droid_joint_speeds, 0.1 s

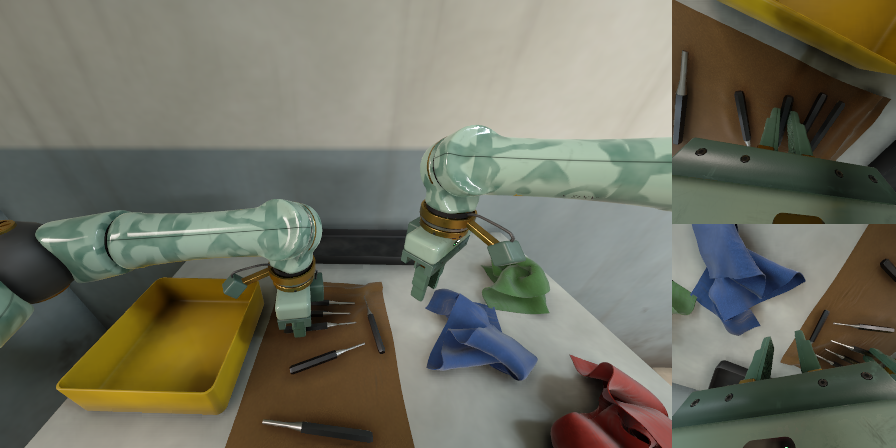R joints 131 37 -104 108 142 -104 60, 496 -152 953, 0 0 -100, -65 76 0, 31. L joints 108 25 -91 107 128 -110 35, 479 66 870, 0 1 -100, 99 12 0, 12. Torso joints 189. Base. Head 0 32. Camera 226 0 1243, 85 0 -52, 0 -100 0

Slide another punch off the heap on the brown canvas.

[0.01, 0.00, 0.00, 0.01, 0.00, 0.00, 0.01, 0.72, -0.07, 0.06, 0.07, -0.05, -0.05, -0.07, -0.38, 0.92, 0.000, 0.000, 0.000, 0.00, 0.00, 0.00]
